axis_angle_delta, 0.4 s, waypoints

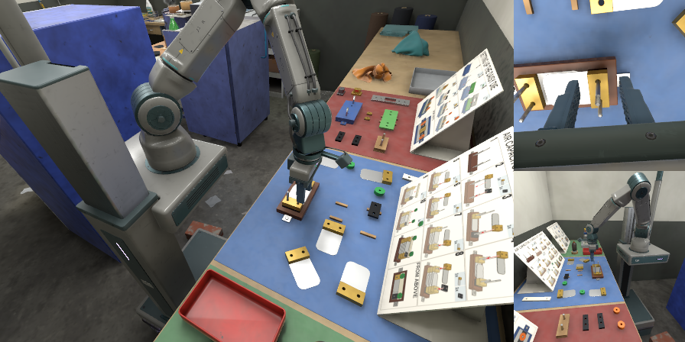R 99 -405 94, 0 -1 -100, -100 6 0, 42. Base. Camera -372 -514 588, 67 35 -66, 42 -90 -5

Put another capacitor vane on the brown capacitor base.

position: -1.4 -9.5 -5.0; rotation: 0.17 -0.05 0.98 0.5; gripper: 3.7
